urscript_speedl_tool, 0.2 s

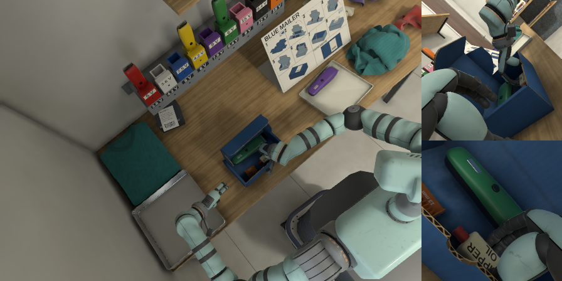R 5 1248 373, 8 99 -9, -64 12 75, 26, tips 13 20 104, 18 59 105, 3 59 105. L -180 1148 196, 26 91 34, -55 42 -72, 53, tips 13 -6 105, 18 -72 106, 4 -72 105. Base. Camera 1268, -18 92 34, 98 19 0

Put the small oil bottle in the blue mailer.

speedl(in_tool([0.000, 0.001, 0.006, 0.00, 0.00, 0.00]), a=5) # right
rq_move(219) # right
set_thumb([0.002, -0.010, 0.001]) # right
set_index([0.000, 0.000, 0.000]) # right
set_middle([0.000, 0.000, 0.000]) # right
speedl(in_tool([0.000, 0.000, 0.000, 0.00, 0.00, 0.00]), a=5) # left
rq_move(87) # left
set_thumb([0.000, 0.000, 0.000]) # left
set_index([0.000, 0.000, 0.000]) # left
set_middle([0.000, 0.000, 0.000]) # left
set_base([0.000, 0.000, 0.00])
